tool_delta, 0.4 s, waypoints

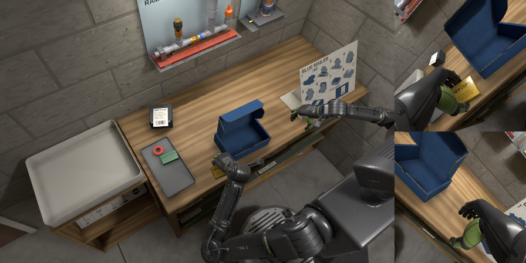R 505 1069 687, 4 100 -4, -67 5 74, 62, tips 15 8 124, 21 85 125, 4 85 125, -13 86 122, -27 88 109. L 130 1074 454, 0 100 0, 38 -1 -92, 51, tips 15 -17 125, 21 -82 125, 4 -82 125, -12 -82 122, -27 -80 109. Base. Camera 1990, 0 86 51, 100 0 0

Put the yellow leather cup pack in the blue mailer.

R495499501500501500500t500500500i500500500m500500500r500500500l500500500 L505500499500499500485t501486498i500507499m500504499r500502500l500499500 B496420502
